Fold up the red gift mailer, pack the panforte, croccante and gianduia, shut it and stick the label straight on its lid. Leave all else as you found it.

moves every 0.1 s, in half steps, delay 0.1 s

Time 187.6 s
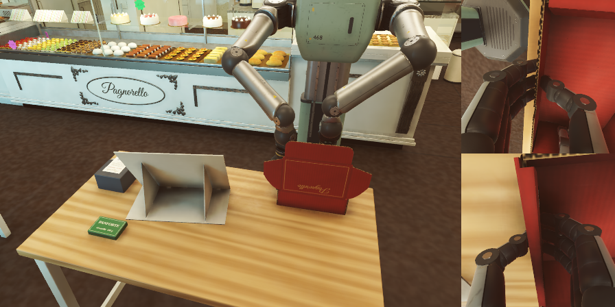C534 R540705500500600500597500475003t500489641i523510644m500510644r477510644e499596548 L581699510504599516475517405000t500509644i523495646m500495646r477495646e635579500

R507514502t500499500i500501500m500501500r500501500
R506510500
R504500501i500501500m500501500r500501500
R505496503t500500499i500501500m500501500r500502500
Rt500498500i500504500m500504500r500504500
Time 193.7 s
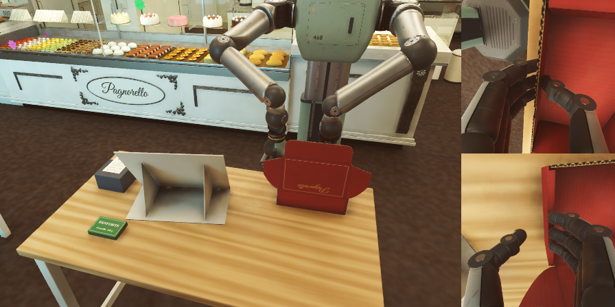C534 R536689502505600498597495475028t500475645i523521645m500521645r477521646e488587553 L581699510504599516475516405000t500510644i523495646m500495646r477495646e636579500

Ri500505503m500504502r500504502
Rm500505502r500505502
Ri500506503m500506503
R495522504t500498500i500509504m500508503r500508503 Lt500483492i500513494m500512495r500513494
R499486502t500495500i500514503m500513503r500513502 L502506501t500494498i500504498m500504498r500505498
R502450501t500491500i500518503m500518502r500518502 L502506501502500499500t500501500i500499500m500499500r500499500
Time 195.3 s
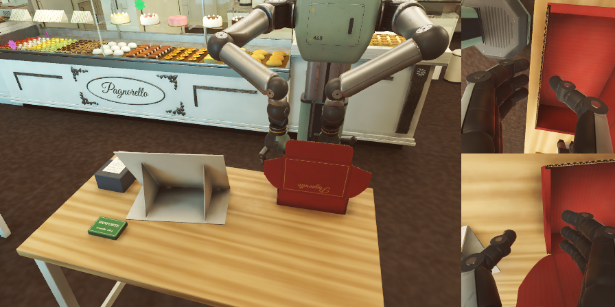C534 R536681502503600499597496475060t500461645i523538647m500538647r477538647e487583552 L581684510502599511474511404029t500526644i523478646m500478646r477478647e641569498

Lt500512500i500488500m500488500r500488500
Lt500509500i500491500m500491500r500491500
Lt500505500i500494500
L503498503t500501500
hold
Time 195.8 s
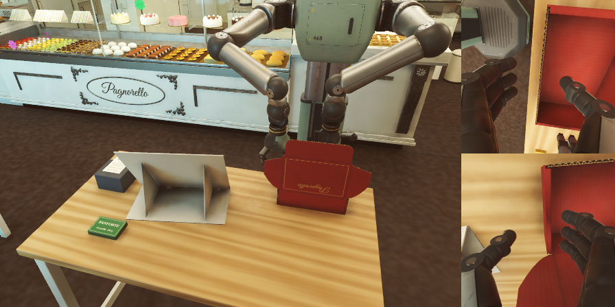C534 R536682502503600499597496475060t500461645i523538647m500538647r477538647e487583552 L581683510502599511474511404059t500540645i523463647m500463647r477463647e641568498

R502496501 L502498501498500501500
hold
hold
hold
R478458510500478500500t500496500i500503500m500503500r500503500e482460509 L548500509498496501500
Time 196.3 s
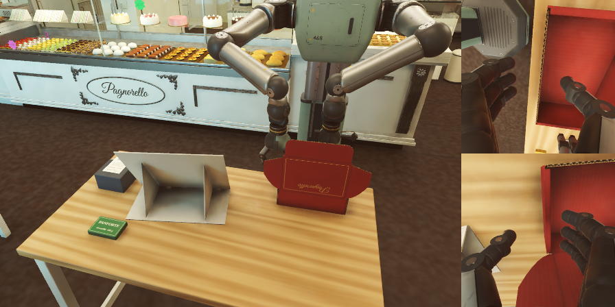C534 R536681502503600499597496475060t500461645i523538647m500538647r477538647e487583552 L581683510502599510474510404059t500540645i523462646m500462647r477463647e641568498

R455414519501456502500t500493500i500507500m500507500r500507500e465414518 L598498518498492501500e580488490
R448396521499450502500t500490500i500510500m500510500r500510500 L619496525498490501500
R448400523501450502500t500488500i500511500m500511500r500511500e473388530 L620498527496490501500
R446408521501448502500t500489500i500510500m500510500r500510500e478394533 L615500524496490501500e617510511
R441412518501448502500e476424542 L616500522498490501500e624520520
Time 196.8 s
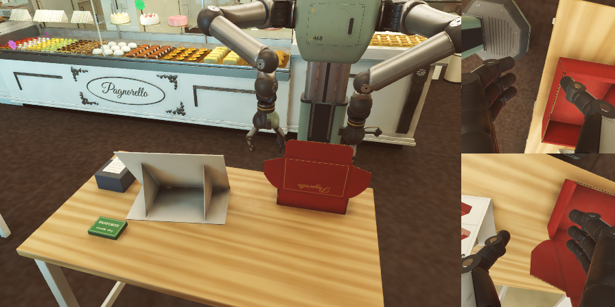C534 R523659506502600499599498515081t500450645i523549647m500549647r477549647e479563558 L608682515501600507482507402059t500540645i523462646m500462647r477463647e662565497

R439422521502448501500e481432543 L616500522498490499500e624520530
R437428521502448501500e483438544 L612498523496490499500e626522544
R438430523501448502500e482454547 L613498525496490499500e630522557
R440436523501450502500e483466544 L613498525498490501500e628522575
R436440516501450502500e488470539 L614498522498490501500e629516593
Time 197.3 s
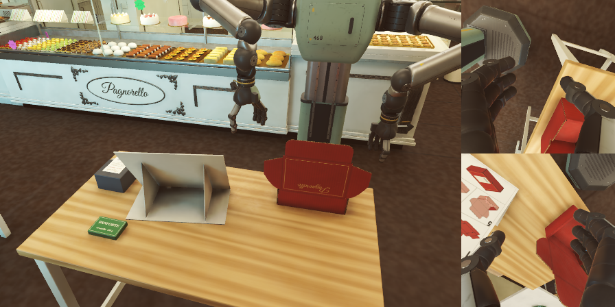C534 R506639512502600500579499561091t500445645i523553647m500554647r477554647e473545572 L639682520500600504492504400059t500540645i523462646m500462647r477463647e698571507

R435446504501448502500e497474526 L612500521496488499500e620516606
R429458476501448502500e509478502 L614500522496488499500e610508619
R430468449501450502500e524480473 L614498522496490499500
R432482427501454502500 L612500521496490501500
R436490418499458502500 L607500520498490501500
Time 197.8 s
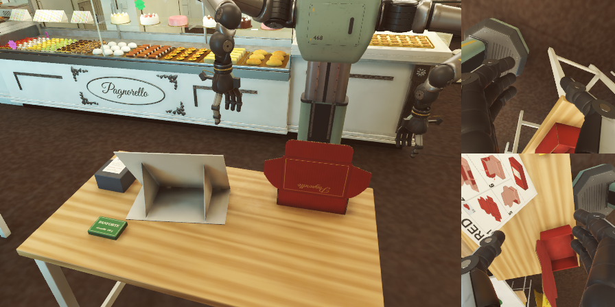C534 R488627505501600501543499590091t500445645i523554647m500554647r477554647e473538577 L671682526500600501502501400059t500540645i523462646m500462647r477463647e731573539

R461496449499476502500 L566500513
R487498485499492502500 L520498505498498499500
hold
hold
hold
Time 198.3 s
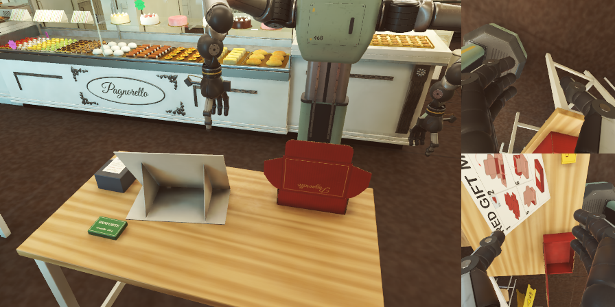C534 R481626496500600500528500596091t500445645i523554647m500554647r477554647e479537568 L683682528500600500506500400059t500540645i523462646m500462647r477463647e740573559

hold
L499500502
hold
hold
hold
B502498500
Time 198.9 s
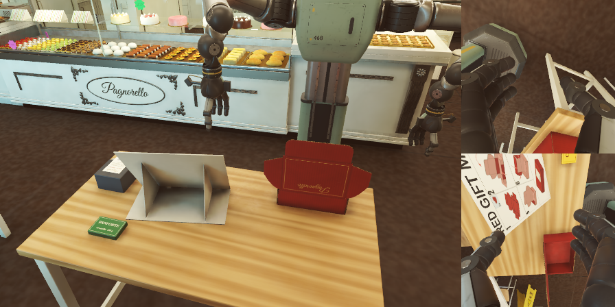C534 R481626496500600500528500596091t500445645i523554647m500554647r477554647e478537568 L683682528500600500506500400059t500540645i523462646m500462647r477463647e739573558

B506493500
B511485500
B517477500
B523470500
B528464500
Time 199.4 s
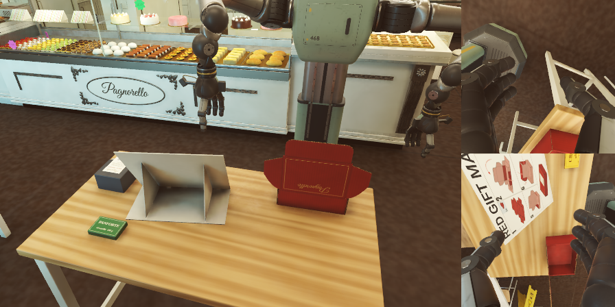C534 R475626493499600500528500596091t500445645i523554647m500554647r477554647e472537565 L676682526500600500506500400059t500540645i523462646m500462647r477463647e732573555

B531458500
B535453500
B538449500
B540448500
B542446500
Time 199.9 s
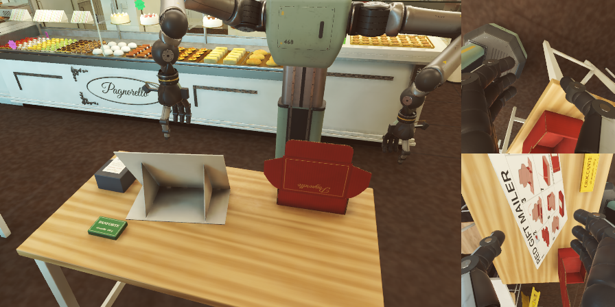C534 R446626483500600500529500596091t500445645i523554647m500554647r477554647e444537555 L648682515500600500506500400059t500540645i523462646m500462647r477463647e705573545

B541446501
B540447500
B539449500
B535453500
B532457500
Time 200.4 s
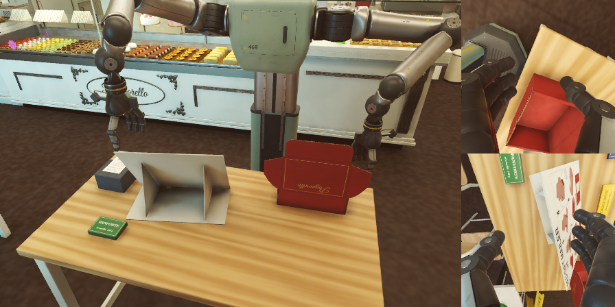C534 R412627469500600500528500596091t500445645i523554647m500554647r477554647e409537542 L613682502500600500506500400059t500540645i523462646m500462647r477463647e671573532

B529462500
L503500503 B524469500
B518476500
B513483500
B507490500
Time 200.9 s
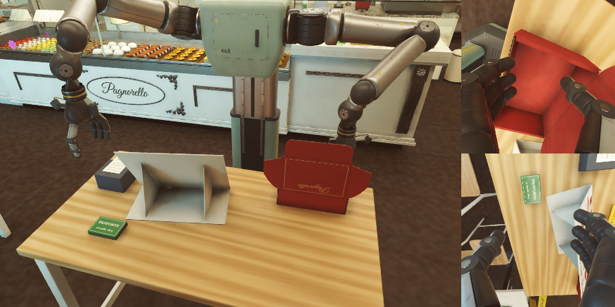C534 R388627461500600500528500596091t500445645i523554647m500554647r477554647e387537534 L590682493501600500506500400059t500540645i523462646m500462647r477463647e648573524

hold
hold
hold
hold
hold
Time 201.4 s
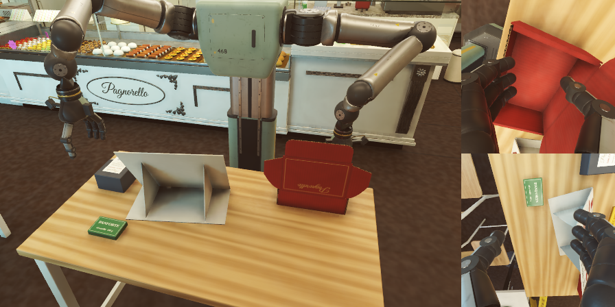C534 R387626460500600500528500596091t500445645i523554647m500554647r477554647e384537533 L588682493500600500506500400059t500540645i523462646m500462647r477463647e645573523

hold
hold
hold
hold
hold
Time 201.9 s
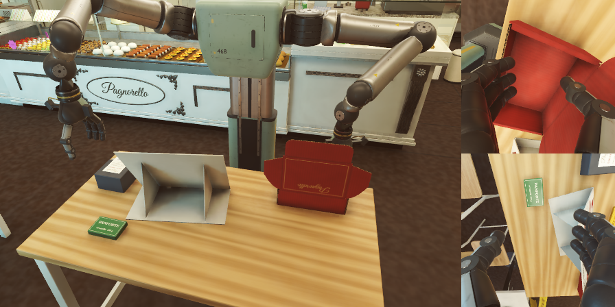C534 R386626460500600500528500596091t500445645i523554647m500554647r477554647e384537532 L588682493500600500506500400059t500540645i523462646m500462647r477463647e645573523

R496546495
R492592486
R492610486
R492608488
R496608495e498574478
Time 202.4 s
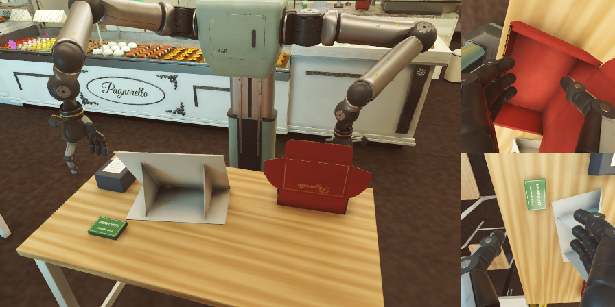C534 R385645457500600501528499596091t500445645i523554647m500554647r477554647e384549526 L588682493500600500506500400059t500540645i523462646m500462647r477463647e645573523

R500606500
R499606502e503578482
R499608502e507580481
R499608502e516572481
R501600502
